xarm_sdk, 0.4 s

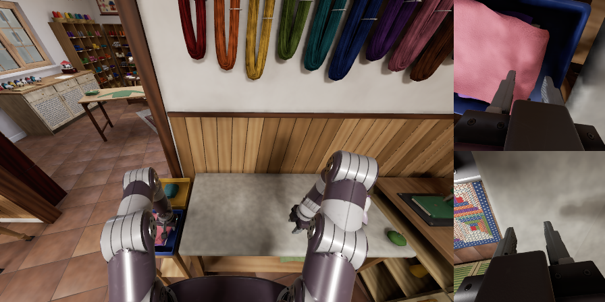R 389 -322 970, 4 5 -100, 100 0 4, 46. L 432 329 857, 7 14 -99, 0 -99 -14, 44. Base. Camera 41 11 1724, 78 0 -63, 0 -100 1
right.set_servo_cartesian([389.0, -322.1, 970.1, 177.6, -3.1, 90.2])
right.set_gripper_position(413)
left.set_servo_cartesian([431.8, 328.8, 857.1, -172.1, -3.9, -0.5])
left.set_gripper_position(395)
base.move(0.0, 0.0, 0.0)

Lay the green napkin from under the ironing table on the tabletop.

right.set_servo_cartesian([389.3, -322.0, 970.0, 177.6, -3.1, 90.2])
left.set_servo_cartesian([432.0, 320.6, 858.6, -178.2, -4.0, -0.2])
